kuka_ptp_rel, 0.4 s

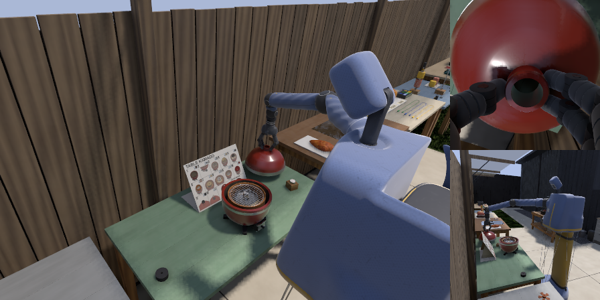R joints 88 46 -113 44 -71 16 72, 902 -707 206, 1 1 -100, 94 34 1, 37, tips 0 -30 177, 15 30 179, -15 28 178. Torso joints 856. Base. Camera -162 720 1211, 62 -59 -51, -68 -74 3

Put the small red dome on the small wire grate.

PTP_REL {A1 0.58, A2 0.21, A3 0.12, A4 0.41, A5 -0.58, A6 -0.19, A7 -0.01}
GRIP(22.0)
